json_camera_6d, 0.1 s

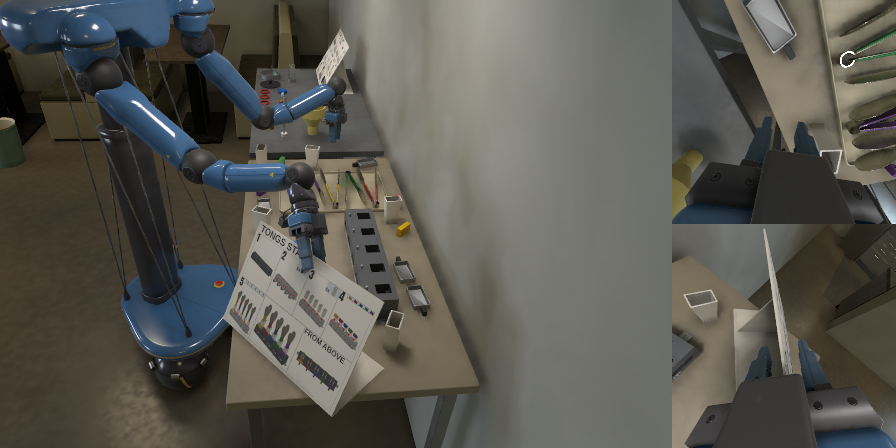R -52 98 1136, 17 96 -21, -57 -7 -81, 40. L -5 -367 2011, -4 81 58, -41 52 -75, 33. Base. Camera 992, 4 -81 -58
{"right": {"position": [-0.052, 0.098, 1.136], "rotation": [0.801, -0.255, -0.542, -0.575, -0.075, -0.815], "gripper": 0.040}, "left": {"position": [-0.005, -0.367, 2.011], "rotation": [0.913, 0.267, -0.308, -0.406, 0.519, -0.752], "gripper": 0.033}, "base": [0.000, 0.000, 0.000]}

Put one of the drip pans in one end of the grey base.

{"right": {"position": [-0.052, 0.097, 1.136], "rotation": [0.801, -0.255, -0.542, -0.575, -0.075, -0.815], "gripper": 0.040}, "left": {"position": [-0.004, -0.367, 2.011], "rotation": [0.915, 0.264, -0.305, -0.402, 0.521, -0.754], "gripper": 0.033}, "base": [0.000, 0.000, 0.000]}
